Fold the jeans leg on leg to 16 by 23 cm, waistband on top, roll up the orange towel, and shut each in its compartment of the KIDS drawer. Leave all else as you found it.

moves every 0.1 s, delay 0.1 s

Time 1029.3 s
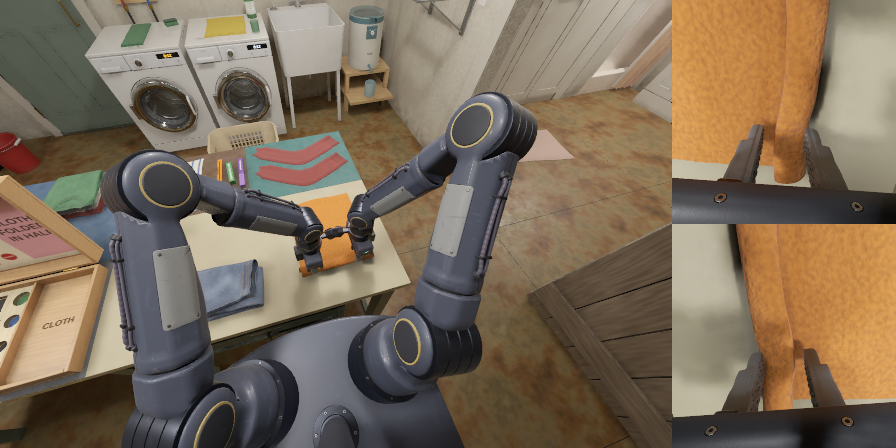C556 R516684346500600500472500596035e555559330 L481684336500600500528500404036e436566310 E484556

hold
hold
hold
R499500500 L499499501
R498500502 L498499502
R498499503 L498500504
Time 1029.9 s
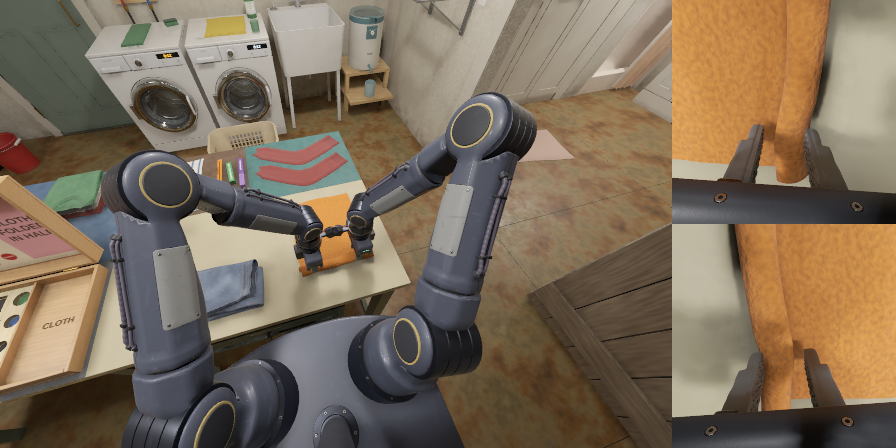C556 R515684347500600500472500596035e555559331 L480684337500600500528500404036e436567310 E484556

R497499504 L498500505
R497500505 L498499505501500500500
R497500506 L498499506
R498499506 L498499506
R498499506500500499500 L498500506
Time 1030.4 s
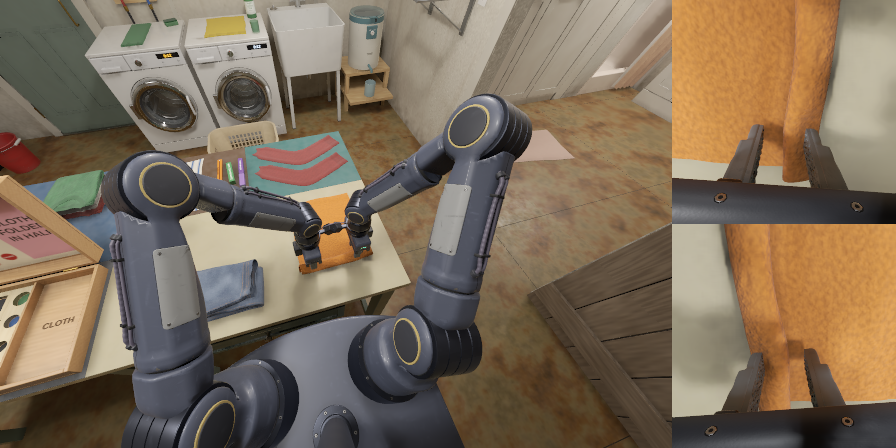C556 R514684350500600500472500596035e554560332 L479684340500600501528500404036e435567310 E484556

R498499505 L498500505
R498499505 L497499505
R498499506 L497499505
R498499506 L498499505
R498500504 L498499504
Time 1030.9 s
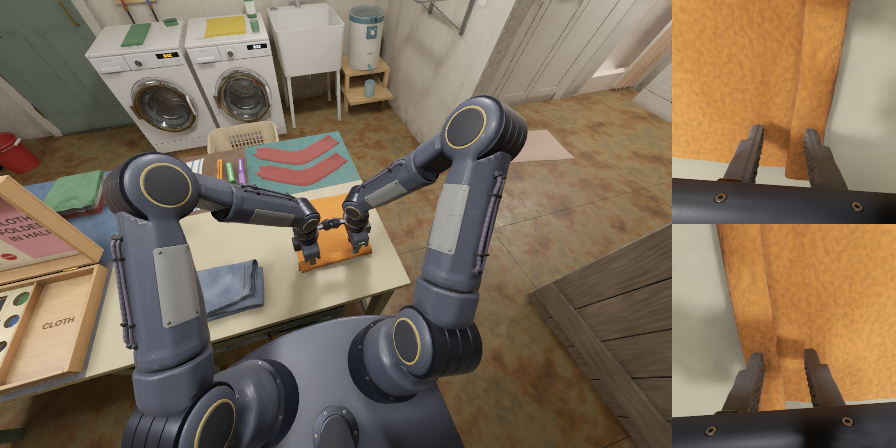C556 R513684353500600500472500596035e554562333 L478684343500600501528500404036e434569311 E484556

R499499502 L499499503
R499499501
hold
hold
hold
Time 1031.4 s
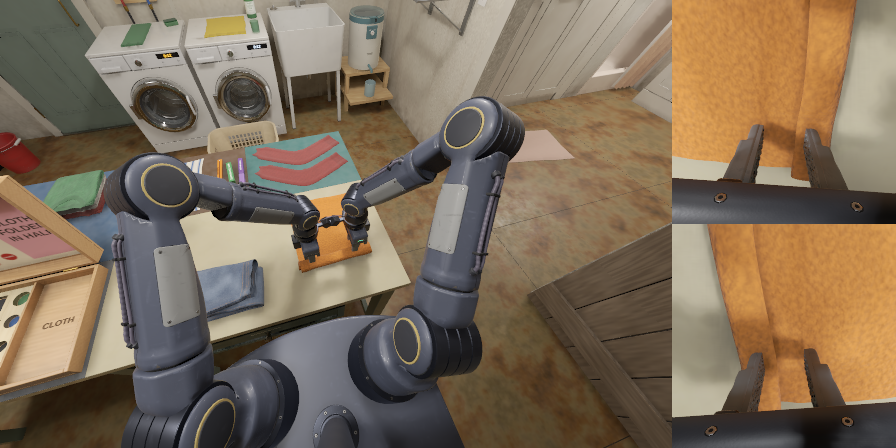C556 R513684355501600500472500596035e554562334 L478684345500600501528500404036e433569312 E484556

L499496500500500501516
L499493499
L501493496501500500500
L502494493502500500500
L502496490503500501500
L503498488504500501500
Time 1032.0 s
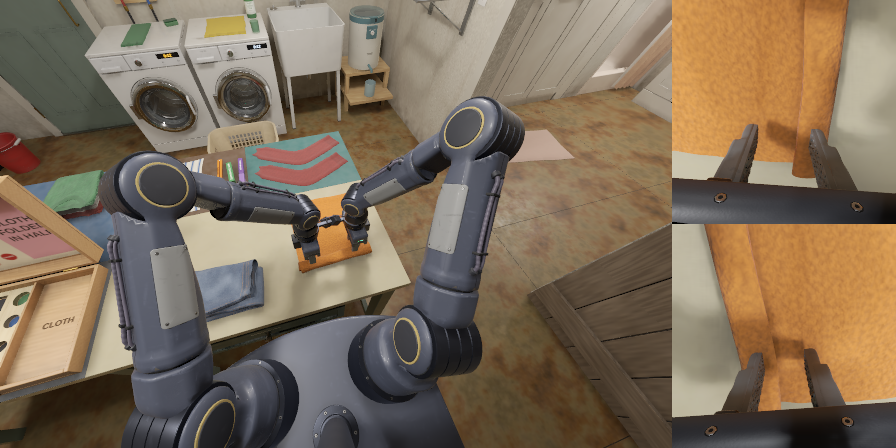C556 R513684355501600500472500596035e554562334 L478681344499600502528502404052e434567310 E484556

L503499488504500501500
L503500488504500501500
L502501490504500501500
L502501493503500501500
hold
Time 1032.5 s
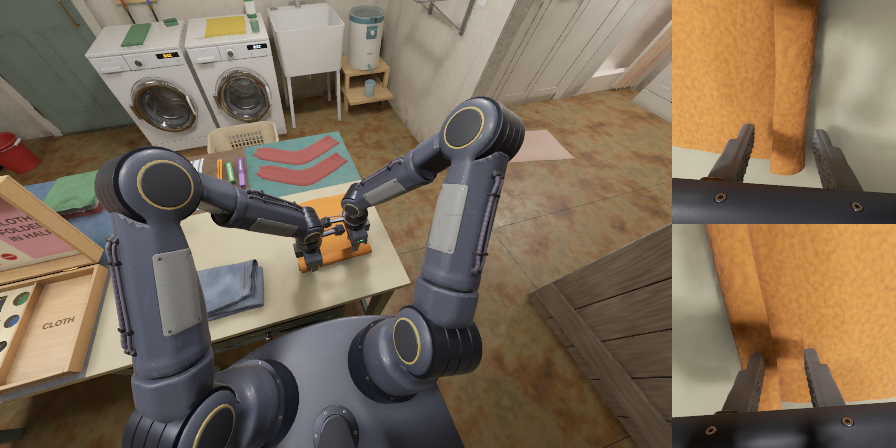C556 R513684355501600500472500596035e554562334 L480681338497600509528509404052e439562307 E484556

L500500498
hold
hold
L500502499
L500505499
L500508498
